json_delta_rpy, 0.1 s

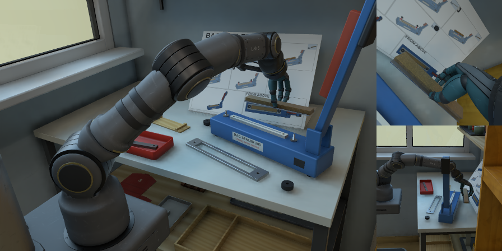R 605 -206 111, 1 0 -100, 98 -17 1, 25, tips 12 21 105, 18 57 105, 3 60 106. Base. Camera -280 -479 484, 75 50 -43, 53 -85 -7

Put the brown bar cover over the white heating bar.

{"arm": {"position": {"x": -17.8, "y": 5.1, "z": -3.2}, "rotation": {"roll": 0.1, "pitch": 0.0, "yaw": -1.6}, "grip": 0.12}}
